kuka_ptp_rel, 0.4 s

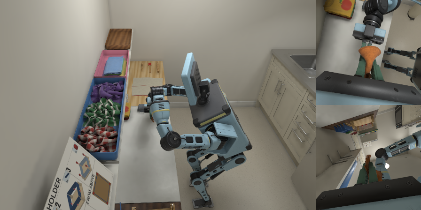R joints 99 39 -60 112 131 -30 131, 484 20 280, 1 100 0, -100 1 2, 5. L joints 137 20 -63 93 107 -100 -8, 467 17 346, 5 -34 -94, -100 -2 -5, 16. Torso joints 314. Base. Camera 516 1232 1348, -5 -78 -62, -100 4 2

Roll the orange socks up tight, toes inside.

R: GRIP(6.5)
L: PTP_REL {A1 -0.63, A2 0.92, A3 0.47, A4 4.17, A5 0.45, A6 0.70, A7 3.06}
L: GRIP(14.9)
